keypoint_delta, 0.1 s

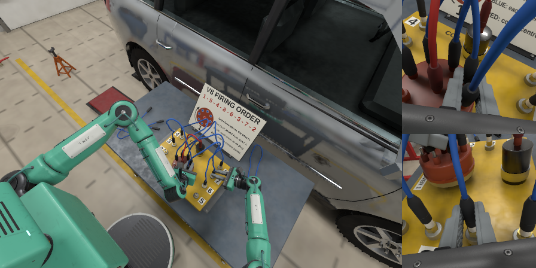R 124 925 331, -84 35 41, 44 0 90, 15. L -8 877 358, 26 52 81, 95 0 -31, 15. Base. Camera 1023, 5 85 53, 100 -6 0

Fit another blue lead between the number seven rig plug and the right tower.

R501498500494501486507501513 L501500504487498505516498496 B500500500
